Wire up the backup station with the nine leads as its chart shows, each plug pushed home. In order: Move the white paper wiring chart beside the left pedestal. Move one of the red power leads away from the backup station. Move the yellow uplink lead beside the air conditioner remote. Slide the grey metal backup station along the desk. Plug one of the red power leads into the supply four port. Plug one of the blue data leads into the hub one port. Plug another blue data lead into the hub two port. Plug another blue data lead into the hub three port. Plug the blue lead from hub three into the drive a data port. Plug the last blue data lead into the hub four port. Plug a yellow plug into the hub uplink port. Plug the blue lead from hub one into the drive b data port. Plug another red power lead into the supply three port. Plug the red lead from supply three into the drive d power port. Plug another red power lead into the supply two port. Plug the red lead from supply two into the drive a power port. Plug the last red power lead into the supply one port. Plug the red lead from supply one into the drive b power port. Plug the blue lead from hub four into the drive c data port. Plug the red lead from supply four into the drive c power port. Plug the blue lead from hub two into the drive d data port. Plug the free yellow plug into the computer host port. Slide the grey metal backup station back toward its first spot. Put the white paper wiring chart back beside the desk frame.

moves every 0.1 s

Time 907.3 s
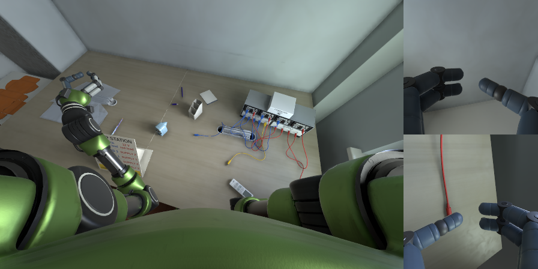C562 R644701257555584500579448467021t500481629i512519631m488518631e543655246 L391586360508487599401489507020t500519629i512482631m488482631e440655254 E500562

R490506481497511504500
hold
hold
hold
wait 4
R501499499 L500498499
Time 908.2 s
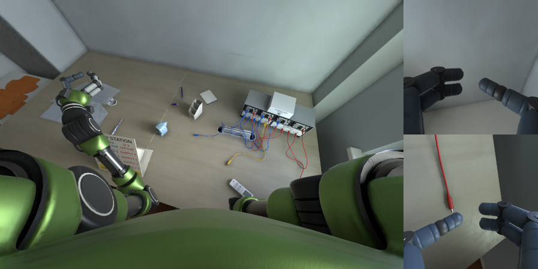C562 R643702254553585495578450463021t500481629i512519631m488518631e542654247 L391586360508487599401489507020t500519629i512482631m488482631e440655254 E500562

R501494499e500494500 L500494499e500494500
R500487499e500487500 L500487499e500487500
R500479499e499480500 L500479499e500480500
R500473499e500477500 L500473498e498476503
R500470499e500476500 L500469498e497475504
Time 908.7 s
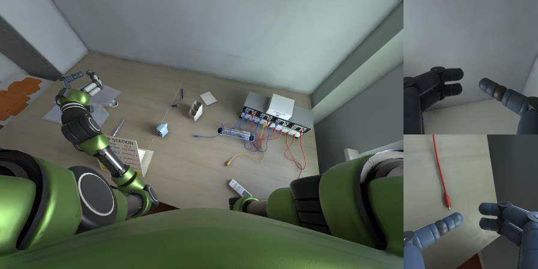C562 R643701254553585495578450463021t500481629i512519631m488518631e542654247 L391585360508487599401489507020t500519629i512482631m488482631e440655254 E500562

R500472499e500475500 L500471498e498475503
R500475499e500475500 L500474499e499475501
R500476499e499475500 L500475499e500475500
R500476499e499475500 L500475499e500475500
R500475499e500475500 L500474499e500475500
